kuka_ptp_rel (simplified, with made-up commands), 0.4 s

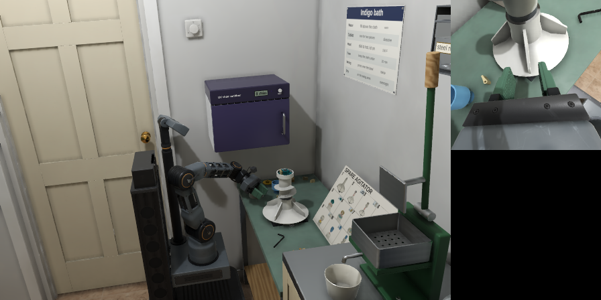R joints -35 -21 131 115 -71 103, 384 34 85, 64 -59 -49, -68 -73 0, 44. Torso joints 110. Base. Camera 8 -1577 963, 12 93 -36, 99 -15 -6

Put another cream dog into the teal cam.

PTP_REL {A1 -0.45, A2 -0.32, A3 1.96, A4 -2.25, A5 13.91, A6 -5.51}
